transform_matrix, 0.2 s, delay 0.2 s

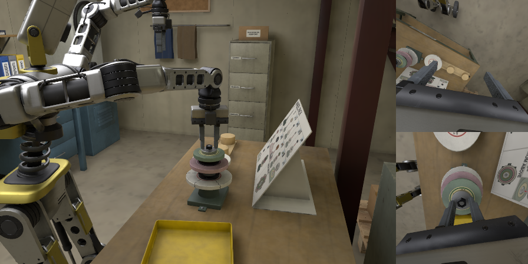R 554 -27 192, 0 0 -100, 100 8 0, 31. L 367 374 458, 0 0 -100, 0 100 0, 110. Base. Camera 530 -949 544, -1 95 -32, 100 1 -1
right matrix: -0.081 0.997 -0.001 0.554 0.997 0.081 0.001 -0.027 0.001 -0.001 -1.000 0.192; gripper: 0.031
left matrix: -1.000 -0.002 0.001 0.367 -0.002 1.000 -0.001 0.374 -0.001 -0.001 -1.000 0.458; gripper: 0.110
base: 0.000 0.000 0.000

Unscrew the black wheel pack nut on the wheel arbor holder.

right matrix: 0.756 0.654 -0.001 0.554 0.654 -0.756 0.002 -0.026 0.000 -0.002 -1.000 0.192
left matrix: -1.000 -0.002 0.001 0.367 -0.002 1.000 0.000 0.374 -0.001 0.000 -1.000 0.458
